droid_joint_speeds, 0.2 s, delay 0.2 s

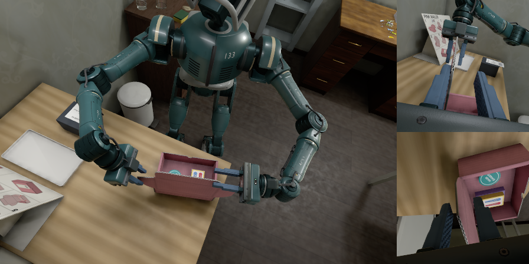R joints 88 33 -68 64 -79 93 -57, 582 -165 971, 1 44 -90, -100 0 -1, 29. L joints 77 39 -73 70 -15 61 95, 570 70 1047, 0 -100 0, -100 0 -1, 32. Torso joints 301. Base. Camera 770 -29 1632, -51 3 -86, -13 98 12

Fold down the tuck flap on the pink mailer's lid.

[0.00, 0.00, 0.00, 0.00, 0.00, 0.00, 0.00, 0.81, 0.00, 0.00, 0.00, 0.01, 0.00, -0.01, 0.00, 0.78, 0.000, 0.000, 0.000, 0.00]
